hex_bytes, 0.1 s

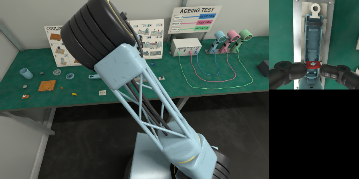R -9 724 627, -1 100 7, -10 -7 99, 19, tips 0 -23 157, 30 111 168, 0 19 160, -30 110 168. Camera 796, 0 83 55, 100 0 0

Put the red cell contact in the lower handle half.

801801814800800800F82800800800800800800800800800800800800
